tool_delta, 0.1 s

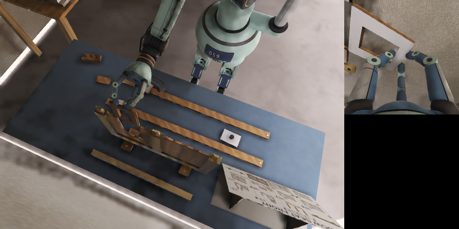R -135 604 282, -39 7 -92, -4 -100 -6, 25, tips 0 -24 151, 17 9 147, -17 9 146. Base. Camera 1026, 3 92 38, 100 -3 0

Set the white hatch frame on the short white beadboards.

R500496500500500500485t500509497i500495499m500495499 B500500500
